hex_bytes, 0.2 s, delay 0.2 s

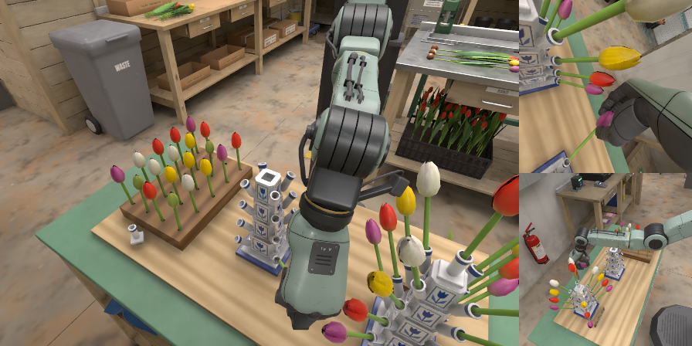R 57 438 226, -21 91 35, -7 34 -94, 22, tips 19 35 149, 31 76 150, 8 75 150, -13 50 71. Camera 1431, -1 66 76, 100 2 0

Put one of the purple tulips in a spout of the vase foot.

8007F580D7F37F37F8F10800800800800800800800800800800800800
